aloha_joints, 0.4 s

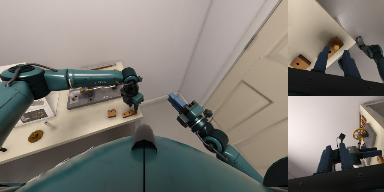R joints -21 34 -17 132 -139 4 -109, 396 -115 202, 81 58 7, 8 1 -100, 17. L joints 77 22 -99 92 -103 77 32, 446 59 63, 0 0 -100, -64 -77 0, 30. Torso joints 457. Base. Head 0 50. Camera 106 0 560, 64 0 -77, 0 -100 0
[1.344, 0.392, -1.723, 1.603, -1.796, 1.344, 0.563, 0.28, -0.368, 0.588, -0.300, 2.299, -2.429, 0.078, -1.910, 0.16, 0.457, 0.000, 0.000, 0.000, 0.001, 0.874]

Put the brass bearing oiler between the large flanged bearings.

[1.294, 0.371, -1.748, 1.549, -1.836, 1.295, 0.549, 0.28, -0.368, 0.588, -0.300, 2.299, -2.429, 0.078, -1.910, 0.16, 0.457, 0.000, 0.000, 0.000, 0.002, 0.874]
